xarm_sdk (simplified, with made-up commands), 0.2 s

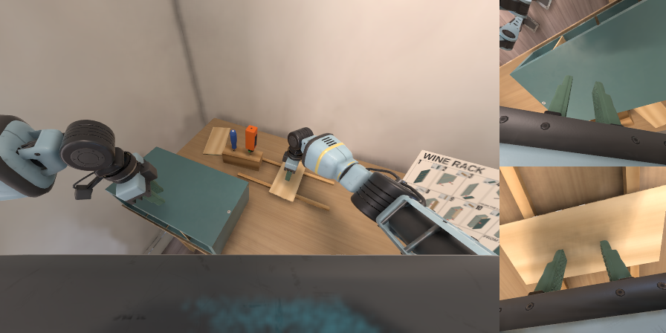R 591 -183 44, 0 1 -100, -90 44 0, 50. L 364 258 240, 8 -15 -99, 91 42 1, 30. Base. Head 0 50. Camera 124 0 652, 64 0 -77, 0 -100 0
right.set_servo_cartesian([591.4, -183.2, 44.2, 179.7, 0.2, -115.9])
right.set_gripper_position(384)
left.set_servo_cartesian([364.0, 257.6, 239.7, 179.5, 9.8, 114.7])
left.set_gripper_position(233)
base.move(0.0, 0.0, 0.0)
head.move(0.0, 50.0)

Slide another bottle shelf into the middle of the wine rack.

right.set_servo_cartesian([591.4, -184.2, 28.2, 179.9, 0.2, -115.9])
left.set_servo_cartesian([364.2, 257.6, 239.9, 179.5, 9.9, 114.7])
base.move(-0.1, -0.1, 0.0)
